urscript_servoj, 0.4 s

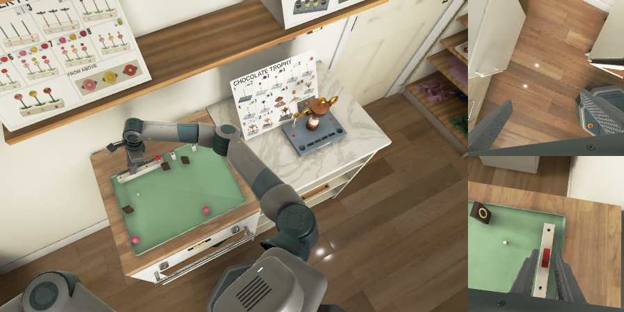R joints 70 31 -60 72 -105 82 156, 781 -191 942, 19 30 -93, 85 -52 0, 30. L joints 100 -7 90 92 81 91 95, 560 555 1071, 0 0 -100, 0 -100 0, 128. Torso joints 733. Base. Camera 119 8 2063, 25 -38 -89, -85 -52 -2
servoj([1.2167, 0.5350, -1.0530, 1.2591, -1.8265, 1.4340, 2.7278]) # right
rq_move(196) # right
servoj([1.7377, -0.1162, 1.5637, 1.6006, 1.4072, 1.5916, 1.6543]) # left
rq_move(0) # left
set_torso([0.733])
set_base([0.000, 0.000, 0.0000])

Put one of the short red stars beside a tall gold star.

servoj([1.2128, 0.5341, -1.0540, 1.2580, -1.8279, 1.4304, 2.7269]) # right
rq_move(210) # right
set_base([0.000, 0.000, 0.0001])
